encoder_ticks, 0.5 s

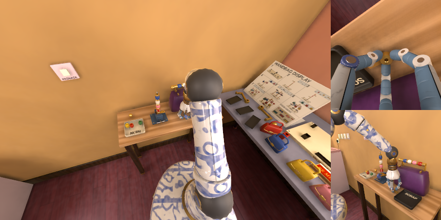R joints -15 35 -18 103 15 44 -58, 529 9 15, 1 0 -100, 68 73 1, 16, tips 0 -15 146, 14 8 146, -15 9 146. Torso joints 454. Camera 18 150 675, 66 -1 -76, -1 -100 0
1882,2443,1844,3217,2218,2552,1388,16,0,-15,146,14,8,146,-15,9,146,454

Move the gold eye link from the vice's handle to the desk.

1881,2444,1844,3217,2219,2550,1393,23,0,-19,146,18,10,147,-18,11,147,454
